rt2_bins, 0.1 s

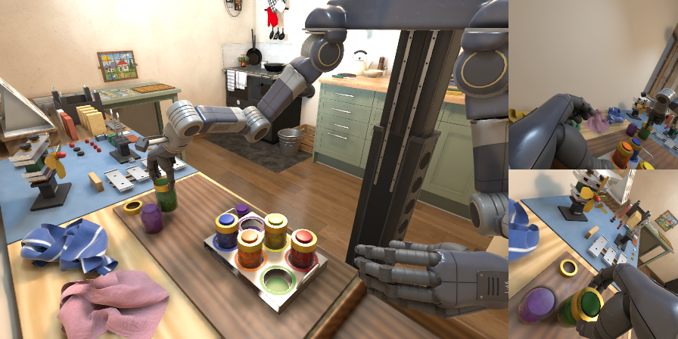R 580 -317 132, 0 -2 -100, 26 -96 2, 50, tips 17 14 124, 24 78 125, 6 78 126, -10 43 56, -22 42 51. L 437 251 237, 6 -92 -38, -95 6 -31, 76, tips 15 -1 124, 21 -92 125, 4 -93 125, -12 -92 121, -27 -94 107. Base. Camera 756 375 524, -52 -72 -47, -81 59 0

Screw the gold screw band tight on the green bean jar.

0 127 133 144 128 128 140 162 127 129 127 128 128 128 128 128 128 128 128 128 128 128 128 128 128 128 128 128 128 53 128 128 128 128 128 128 128 128 128 128 128 128 128 128 128 128 128 128
